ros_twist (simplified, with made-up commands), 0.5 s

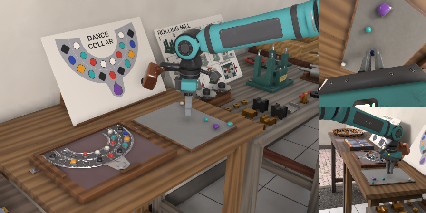R 716 -2 861, 0 0 -100, -34 94 0, 11. Camera 255 1126 1450, 40 -81 -43, -89 -45 1

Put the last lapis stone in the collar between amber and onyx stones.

twist: {linear: {x: 0.017, y: 0.033, z: 0.020}, angular: {x: 0.00, y: 0.00, z: -0.07}}
gripper: {position: 0.000}
